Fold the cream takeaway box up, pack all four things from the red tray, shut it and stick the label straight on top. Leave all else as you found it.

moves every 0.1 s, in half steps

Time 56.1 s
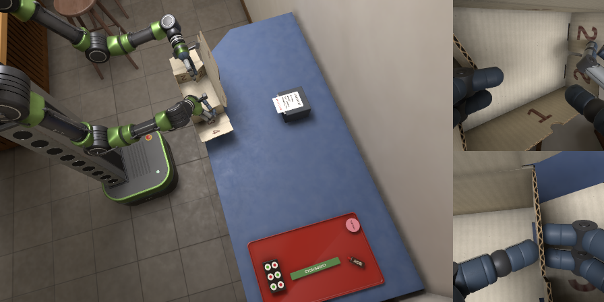C569 R462774399560577524537500407002t500499624i512518629m488519630e352742350 L441762436533576444520437425056t500539638i512472637m488461639e335735460

R497498507500498500500t500481503i500513501m500511500 Li500467502m500490501
R493498514t500477504i500518509m500517507 Li500465502m500491501
R489498524t500476504i500514507m500512505 Li500463501
R489498531t500484503i500506502m500505500 Li500462501m500493500
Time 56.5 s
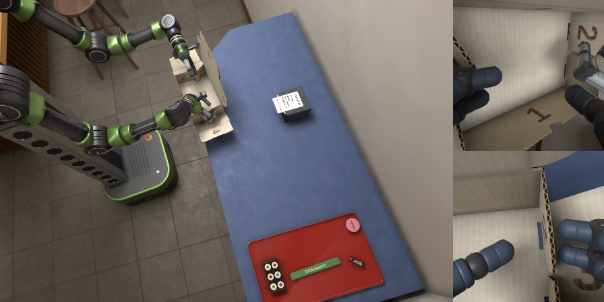C569 R461773401559577524538500407039t500477628i512533635m488533635e352742351 L441762436533576444520437425058t500539638i512470638m488459640e336735460

R490498538i500498496m500498496 Li500460500m500494500
R493498543 Li500460500m500495500
R495500547i500497497m500498498 Li500459499m500496500
R499500549i500497497 Li500459498m500497500
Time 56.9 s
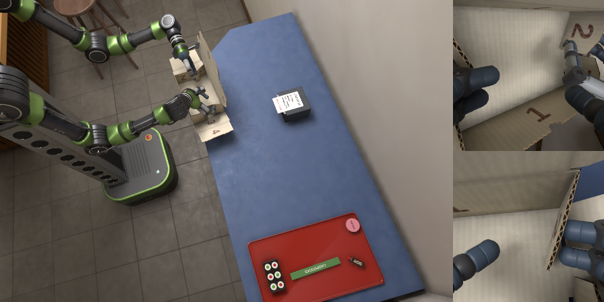C569 R459773407559577524538500407046t500468630i512533632m488531631e352742352 L440762436533577444520437425059t500539638i512468638m488459640e336735460

R503502548i500496498 Li500459498
R508502545i500496498 Li500458497m500498500
R512504540
R512502533 Li500457497m500499500
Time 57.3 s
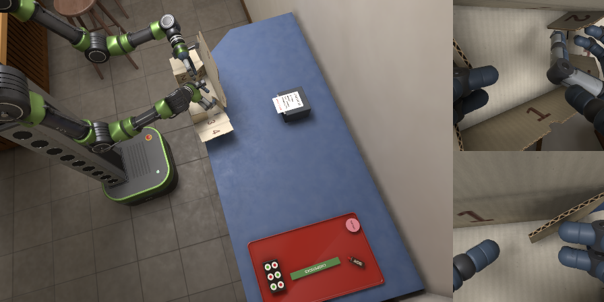C569 R460773415559577524538500407045t500468630i512531630m488531631e355741354 L440762436533576445520437425059t500539638i512467638m488459639e335735460

R509498525t500496504i500502504m500504504 Li500457496m500500501
R496464505t500494508i500504509m500505507 Li500456496
R482430483t500497503i500504506m500503503 Lm500501500
R473410460t500491510i500513514m500509511 Li500455496
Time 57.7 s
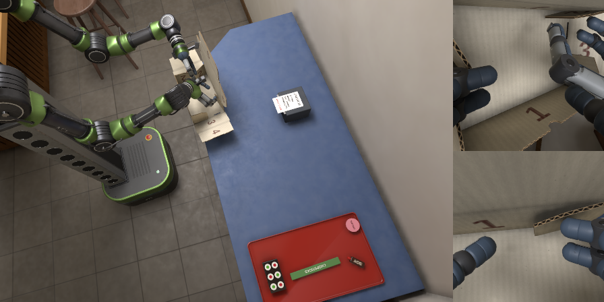C569 R460768416560577524538500407051t500466636i512534636m488535636e355741354 L440762436533576444520436425059t500539637i512466638m488461640e335736460

R470406441501498502500t500486511i500511512m500507510
R476428410501498504500t500486510i500507507m500505507 Li500456495
R493452385501498504500t500495503i500502501m500504503
R503468371501498504500
